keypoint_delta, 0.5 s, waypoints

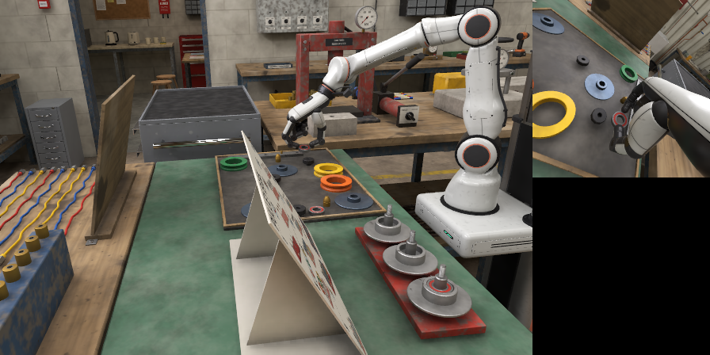R 120 449 1375, 0 100 -1, -99 0 -12, 19, tips 24 39 154, 24 94 156, 9 64 90, -14 60 80, -31 60 73. Base. Camera 501, -1 37 93, 100 3 0

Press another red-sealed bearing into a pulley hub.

R524467389487499500518499503t501509497i501492497m500500500r499501500l501500500 B500500500
